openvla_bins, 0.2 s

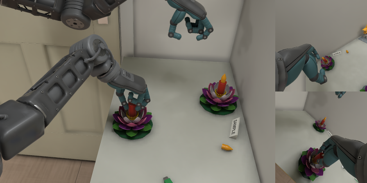R -16 40 831, -1 77 64, 100 -5 7, 15, tips 14 31 124, 23 61 125, 5 62 124, -11 43 56. L 143 -144 801, -1 80 60, -99 -7 8, 25, tips 16 -19 107, 16 -75 107, 6 -43 74, -10 -40 66. Base. Camera 647, 0 -77 -64

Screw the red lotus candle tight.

128 128 128 128 193 180 1 128 128 128 128 128 128 128 128 128 128 128 128 128 128 128 128 128 128 66 128 128 128 128 128 128 128 128 128 128 128 128 128 128 128
